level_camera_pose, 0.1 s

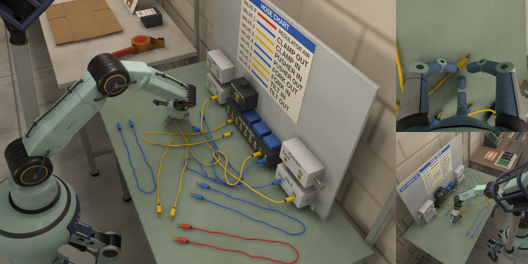R -116 1080 1224, -28 81 52, 58 -28 76, 22, tips 0 -19 133, 16 9 132, -17 9 132. Base. Camera 1105, 0 70 72, 100 0 0
R471770556472581552558472576022t500500500i500500500m500500500 B500500500

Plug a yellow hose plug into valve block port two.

R471771556472581551558471577022
